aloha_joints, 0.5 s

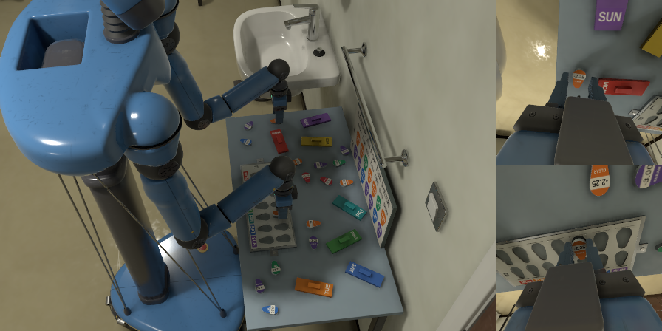R joints -28 0 107 0 -107 28, 389 -54 33, 0 0 -100, 0 -100 0, 27. L joints 24 6 100 0 -106 -23, 435 371 35, 0 0 -100, 2 -100 0, 41. Torso joints 659. Base. Camera 243 -975 1440, 3 62 -78, 99 -10 -4
[0.412, 0.100, 1.754, -0.001, -1.857, -0.394, 0.43, -0.482, -0.009, 1.872, 0.000, -1.862, 0.480, 0.28, 0.659, 0.000, 0.000, 0.000]

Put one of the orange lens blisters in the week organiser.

[0.415, 0.092, 1.706, 0.005, -1.798, -0.396, 0.24, -0.481, -0.012, 1.839, 0.001, -1.827, 0.487, 0.44, 0.659, 0.000, 0.000, 0.000]
